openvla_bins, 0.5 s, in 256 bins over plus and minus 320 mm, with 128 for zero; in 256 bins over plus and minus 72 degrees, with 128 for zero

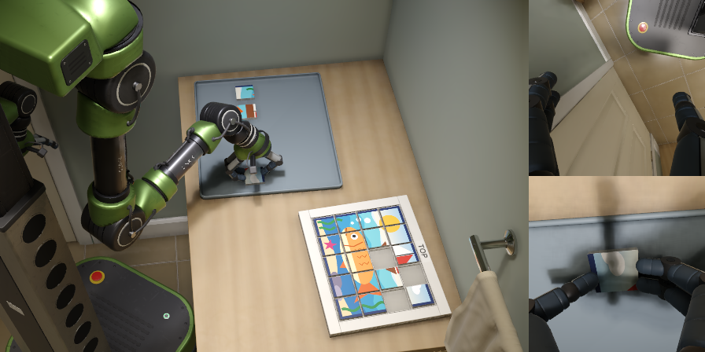R -28 -1 1822, 1 61 79, -99 10 -7, 38, tips 0 -28 129, 12 27 131, -12 27 131. L -610 -28 1909, 10 45 89, -45 82 -36, 126, tips 0 75 145, 12 -74 147, -12 -74 147. Base. Camera 2253, 0 -61 -79

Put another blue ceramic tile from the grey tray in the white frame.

132 124 117 130 142 138 47 128 128 128 128 128 128 128 128 128 128 128 128 128 128 128 255 128 128 128 128 128 128 128 128 128 128 128 128
